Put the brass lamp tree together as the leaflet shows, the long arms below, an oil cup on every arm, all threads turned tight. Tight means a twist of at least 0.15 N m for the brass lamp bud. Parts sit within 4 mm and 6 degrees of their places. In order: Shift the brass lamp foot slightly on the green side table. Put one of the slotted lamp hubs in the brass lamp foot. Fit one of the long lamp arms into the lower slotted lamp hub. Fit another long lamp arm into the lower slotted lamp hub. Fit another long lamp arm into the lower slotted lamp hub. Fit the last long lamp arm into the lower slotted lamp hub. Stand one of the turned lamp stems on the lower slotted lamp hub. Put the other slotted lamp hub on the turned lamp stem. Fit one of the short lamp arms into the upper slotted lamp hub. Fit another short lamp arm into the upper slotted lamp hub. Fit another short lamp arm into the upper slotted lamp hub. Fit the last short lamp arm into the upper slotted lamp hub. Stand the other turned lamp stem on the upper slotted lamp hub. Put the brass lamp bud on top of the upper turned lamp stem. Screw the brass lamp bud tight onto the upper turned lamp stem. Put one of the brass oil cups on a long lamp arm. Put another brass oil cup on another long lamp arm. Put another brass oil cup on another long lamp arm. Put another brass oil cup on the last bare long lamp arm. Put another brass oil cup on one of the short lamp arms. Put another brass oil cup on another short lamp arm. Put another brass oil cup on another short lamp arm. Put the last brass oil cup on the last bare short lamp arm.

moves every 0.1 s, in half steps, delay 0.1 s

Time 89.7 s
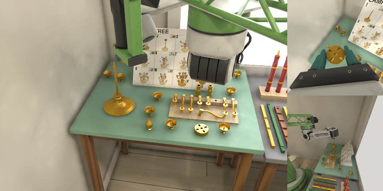C536 R475623485463570561585499552057e568561486

R490522486e474516509
Re493506503
hold
hold
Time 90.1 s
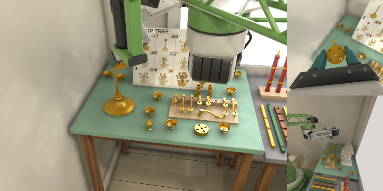C536 R471627480463570561585499552057e559564489

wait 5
R496498509502500501500
R489498519
R481500533
R475498541502502501500
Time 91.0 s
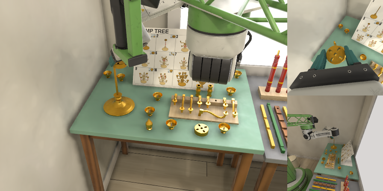C536 R470627482463570561585500552057e559564489

R474498543e494502501
R475500539503502502500e493500503
R479504532
R486510522503502502500
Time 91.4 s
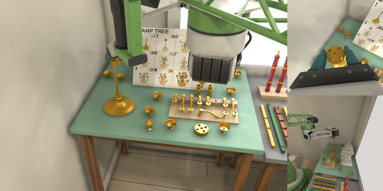C536 R465627491463569563586500551057e558565489

R492514511
R496516502
R500518500
R501518498
